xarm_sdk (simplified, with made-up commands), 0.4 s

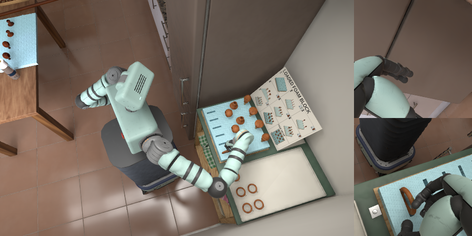R 427 -348 950, 4 -47 -88, -27 84 -47, 11, tips 14 23 91, 15 56 92, 5 37 62. L 83 383 692, 17 29 -94, -98 8 -16, 81, tips 13 10 103, 18 -89 104, 3 -90 105. Base. Camera 24 -556 2216, 15 39 -91, 90 -43 -3
right.set_servo_cartesian([426.7, -347.7, 950.5, -152.1, -5.1, -165.1])
right.set_gripper_position(112)
right.move_thumb(13.9, 23.0, 90.7)
right.move_index(14.8, 56.1, 92.0)
right.move_middle(5.3, 36.5, 62.1)
left.set_servo_cartesian([82.7, 383.5, 692.5, -170.5, 17.3, -91.5])
left.set_gripper_position(850)
left.move_thumb(12.8, 10.3, 103.3)
left.move_index(17.8, -89.0, 104.3)
left.move_middle(3.4, -89.5, 105.2)
base.move(0.0, 0.0, 0.0)

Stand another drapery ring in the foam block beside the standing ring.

right.set_servo_cartesian([425.6, -382.2, 951.9, -160.6, -3.8, -138.5])
right.set_gripper_position(113)
right.move_thumb(14.0, 22.5, 90.7)
right.move_index(14.8, 56.2, 91.9)
right.move_middle(5.3, 36.5, 62.2)
left.set_servo_cartesian([83.1, 383.7, 692.3, -170.5, 17.3, -91.5])
base.move(-0.1, 0.0, 0.0)
